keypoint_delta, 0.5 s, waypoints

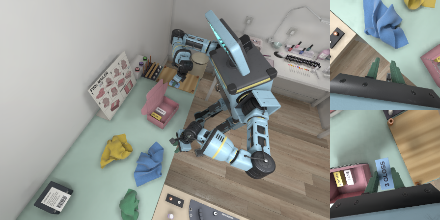R 143 889 856, -22 96 15, 54 0 84, 33. L 132 881 345, -27 96 -4, -16 0 99, 30. Base. Camera 1037, 6 82 56, 100 -8 0

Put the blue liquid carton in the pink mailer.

R474541370485493516481493507 L500500500500500499500500499 B500500500
